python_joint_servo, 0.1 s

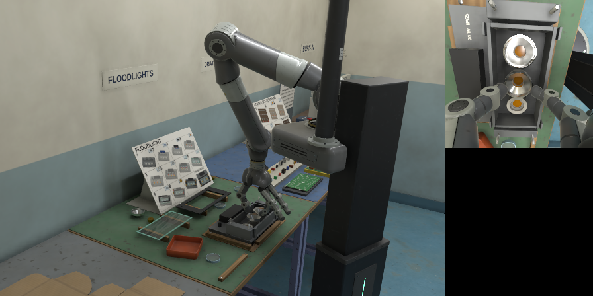R joints -45 62 -23 142 126 34 43, 302 77 90, -1 0 -100, -91 -40 1, 38, tips 0 -32 176, 30 124 157, 0 30 178, -30 124 158. Torso joints 990. Base. Camera -852 1114 830, 76 -57 -31, -59 -81 4
arm.servo_j([-0.793, 1.086, -0.393, 2.471, 2.200, 0.587, 0.757])
arm.gripper.move(0.038)
arm.move_thumb(0.000, -0.032, 0.176)
arm.move_index(0.030, 0.124, 0.157)
arm.move_middle(0.000, 0.030, 0.178)
arm.move_ring(-0.030, 0.124, 0.158)
torso.move(0.990)
base.move(0.000, 0.000, 0.000)

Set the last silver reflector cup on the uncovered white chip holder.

arm.servo_j([-0.787, 1.017, -0.379, 2.483, 2.178, 0.519, 0.817])
arm.gripper.move(0.040)
arm.move_thumb(0.000, -0.033, 0.176)
arm.move_index(0.030, 0.125, 0.157)
arm.move_ring(-0.030, 0.124, 0.157)
